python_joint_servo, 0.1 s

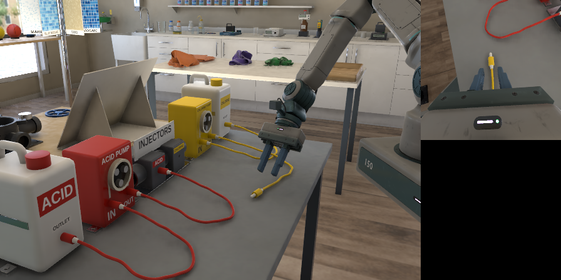R joints 96 57 47 132 9 15 66, 376 -189 60, 48 46 -75, 69 -72 0, 30. Torso joints 587. Base. Camera 662 727 472, -14 -93 -33, -99 14 0
arm.servo_j([1.671, 0.995, 0.815, 2.297, 0.165, 0.255, 1.145])
arm.gripper.move(0.030)
torso.move(0.587)
base.move(0.000, 0.000, 0.000)

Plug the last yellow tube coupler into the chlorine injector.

arm.servo_j([1.644, 1.015, 0.808, 2.295, 0.169, 0.227, 1.148])
